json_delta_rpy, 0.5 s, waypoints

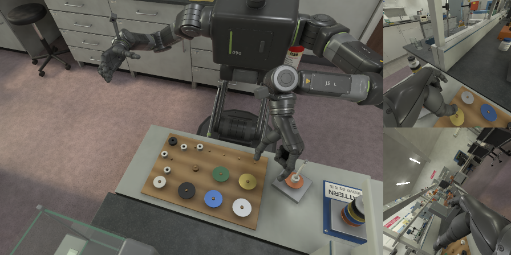R 378 -381 1044, 54 83 15, 83 -55 2, 96, tips 15 -12 123, 21 106 124, 4 106 125, -13 107 122, -28 104 102. L 584 122 952, 45 -31 -84, -59 -81 -2, 42, tips 15 -8 124, 15 -86 125, 6 -44 74, -10 -40 66, -22 -39 60. Base. Camera 925 40 1513, -58 -21 -78, -28 96 -5

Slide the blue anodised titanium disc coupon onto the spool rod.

{"right": {"position": {"x": 0.1, "y": 0.1, "z": 0.1}, "rotation": {"roll": 0.0, "pitch": -0.1, "yaw": 0.0}}, "left": {"position": {"x": 53.6, "y": -112.4, "z": -93.0}, "rotation": {"roll": -1.1, "pitch": -1.3, "yaw": -9.5}, "thumb": {"thumb_x": 0.0, "thumb_y": -0.1, "thumb_z": 0.0}, "index": {"index_x": 0.0, "index_y": -0.2, "index_z": 0.0}, "middle": {"middle_x": -0.7, "middle_y": -0.1, "middle_z": 0.2}, "ring": {"ring_x": -0.1, "ring_y": 0.2, "ring_z": -0.7}, "little": {"little_x": 0.2, "little_y": 0.1, "little_z": 0.1}}, "base": {"forward": 0.0, "left": 0.1, "turn_left": 0.0}}
